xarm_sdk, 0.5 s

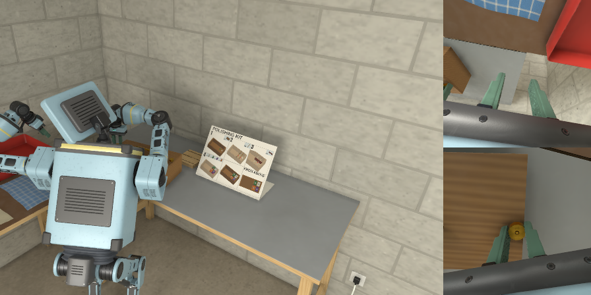R 485 70 133, 0 0 -100, 6 100 0, 24. L 377 432 220, 42 -26 -87, 52 85 0, 39. Base. Camera -1288 -626 1137, 88 4 -48, 8 -100 6
right.set_servo_cartesian([484.6, 70.2, 133.2, -179.8, 0.3, 176.7])
right.set_gripper_position(187)
left.set_servo_cartesian([377.2, 431.7, 219.5, 179.9, 29.6, 148.4])
left.set_gripper_position(303)
base.move(0.0, 0.0, 0.0)

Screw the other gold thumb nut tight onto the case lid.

right.set_servo_cartesian([484.6, 70.3, 133.2, -180.3, 0.4, 117.3])
right.set_gripper_position(1)
left.set_servo_cartesian([377.2, 431.4, 219.9, 179.9, 29.6, 148.4])
base.move(0.1, 0.0, 0.0)
